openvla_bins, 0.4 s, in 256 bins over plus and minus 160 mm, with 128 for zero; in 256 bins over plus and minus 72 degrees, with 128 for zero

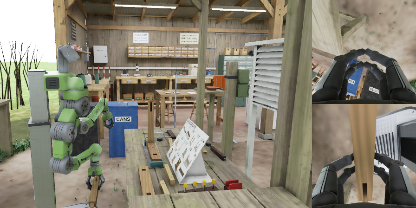R -399 549 1642, -1 99 14, -99 2 -14, 32, tips 19 -24 145, 18 25 146, -18 25 146, -18 -24 145. L -413 199 2217, 11 83 55, -92 30 -26, 0, tips 19 9 145, 18 -5 146, -18 -7 145, -18 7 145. Base. Camera 1364, 1 -98 -18

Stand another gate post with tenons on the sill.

128 116 126 128 128 128 35 128 128 128 128 128 128 128 128 128 128 128 128 128 115 126 128 128 128 0 127 104 111 128 159 101 128 159 101 128 98 101 128 128 128
